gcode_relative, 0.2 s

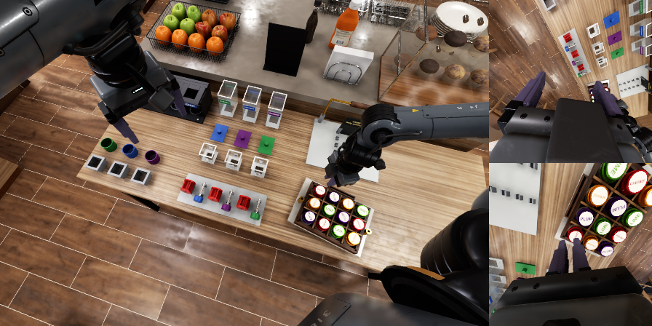R 233 -413 909, 1 1 -100, -89 46 0, 14. L 508 -50 1244, 0 0 -100, 0 -100 0, 94. Base. Camera 207 -36 1605, 32 -24 -91, -60 -80 0

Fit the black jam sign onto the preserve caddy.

T1 G91 G1 X16.0 Y-41.2 Z13.0 A-0.4 B0.3 C-3.5 S14.0
